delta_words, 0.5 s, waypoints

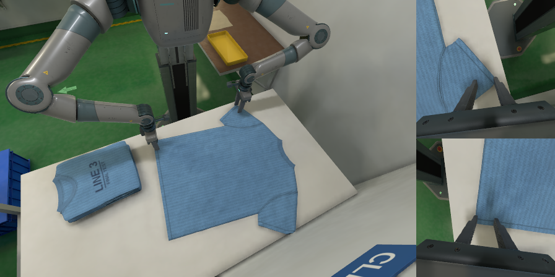R -234 898 462, 0 100 0, 27 0 -96, 48. L 225 899 724, 0 100 0, -27 0 96, 48. Base. Camera 921, 4 87 49, 100 -5 0

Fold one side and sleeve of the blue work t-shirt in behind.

R right 4 down 12 away 1 tipaway 1 cw 1 L down 11 B500500500
